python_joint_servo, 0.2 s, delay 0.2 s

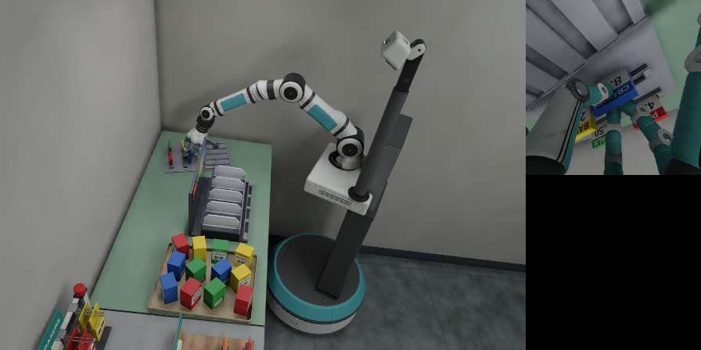R joints -14 50 76 15 37 -37, 753 215 50, 26 22 -94, 72 60 34, 12, tips 0 -15 147, 112 -37 130, 8 11 146, -7 11 147, -112 -37 130. Torso joints 683. Base. Camera -79 1442 1228, 26 -71 -65, -89 -44 13
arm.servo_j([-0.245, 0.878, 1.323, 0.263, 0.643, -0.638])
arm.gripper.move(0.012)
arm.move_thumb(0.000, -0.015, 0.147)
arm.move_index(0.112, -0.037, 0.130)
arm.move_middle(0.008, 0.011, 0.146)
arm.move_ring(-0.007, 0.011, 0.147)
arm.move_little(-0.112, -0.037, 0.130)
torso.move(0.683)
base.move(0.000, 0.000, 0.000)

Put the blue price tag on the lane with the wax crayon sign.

arm.servo_j([-0.243, 0.860, 1.319, 0.257, 0.665, -0.631])
arm.gripper.move(0.000)
arm.move_thumb(0.000, -0.006, 0.143)
arm.move_index(0.101, -0.033, 0.139)
arm.move_middle(0.006, 0.008, 0.145)
arm.move_ring(-0.005, 0.006, 0.144)
arm.move_little(-0.102, -0.033, 0.139)
